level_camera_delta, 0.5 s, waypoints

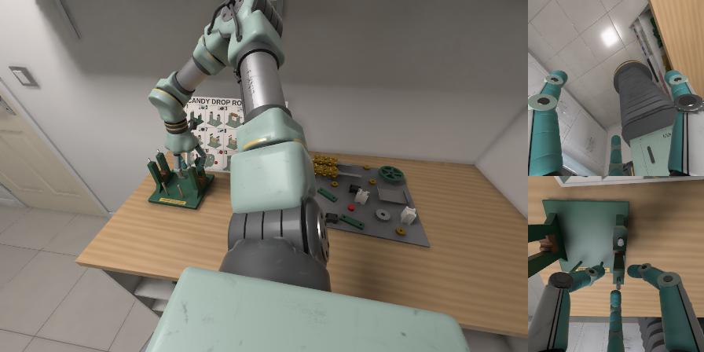R -250 442 523, -3 100 0, 77 2 -64, 41, tips 0 -27 147, 24 13 146, -26 15 147. L -426 149 -21, 0 100 0, 18 0 98, 142, tips 0 82 147, 71 -41 147, -71 -41 147. Base. Head -80 42. Camera 582, 0 67 74, 100 0 0

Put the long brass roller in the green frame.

R499467499500500500499t500500500i500501500m502499499 L499500499 B500500501 E500500
